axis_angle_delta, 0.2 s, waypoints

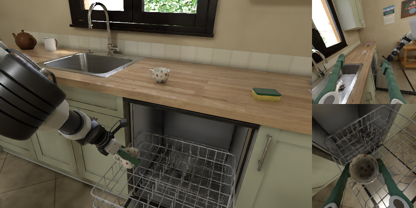R 434 -619 167, 53 -34 -78, -50 -86 4, 83. L 473 97 724, 29 -96 -7, -90 -24 -37, 124. Camera -112 -940 728, 83 32 -45, 37 -93 3

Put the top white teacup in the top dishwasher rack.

right position: 0.0 0.0 -5.0; rotation: 0.07 -0.42 0.90 1.7; gripper: 7.4
left position: 0.0 0.0 0.0; rotation: -0.94 -0.14 -0.31 0.1
